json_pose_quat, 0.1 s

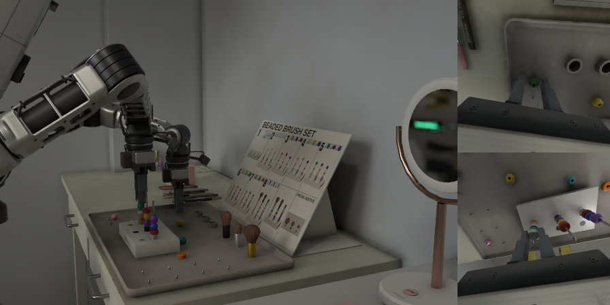R 375 56 852, 0 0 -100, 10 -99 0, 19. L 506 235 769, 0 -1 -100, -7 -100 1, 30. Base. Camera 227 -1116 1147, 30 94 -16, 95 -30 0
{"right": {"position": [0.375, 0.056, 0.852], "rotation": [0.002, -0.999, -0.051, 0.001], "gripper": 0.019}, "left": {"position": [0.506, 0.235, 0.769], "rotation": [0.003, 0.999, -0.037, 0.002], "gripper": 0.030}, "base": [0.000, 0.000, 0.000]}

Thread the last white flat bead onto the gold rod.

{"right": {"position": [0.375, 0.056, 0.853], "gripper": 0.034}, "left": {"gripper": 0.012}}
